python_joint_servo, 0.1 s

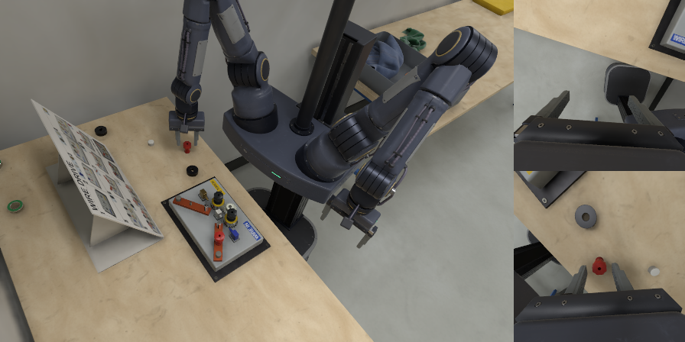R joints -18 28 -36 140 -16 12 -46, 275 -255 903, 0 0 -100, 74 -67 0, 46. L joints -10 -5 -35 138 -32 42 -2, 240 330 995, 0 0 -100, 0 -100 0, 110. Torso joints 584. Base. Camera 834 376 1791, -55 -33 -77, -65 75 15
right.servo_j([-0.311, 0.493, -0.628, 2.449, -0.286, 0.205, -0.806])
right.gripper.move(0.046)
left.servo_j([-0.175, -0.087, -0.618, 2.404, -0.564, 0.734, -0.036])
left.gripper.move(0.110)
torso.move(0.584)
base.move(0.000, 0.000, 0.000)

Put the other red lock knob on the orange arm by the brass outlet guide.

right.servo_j([-0.266, 0.552, -0.600, 2.448, -0.283, 0.140, -0.813])
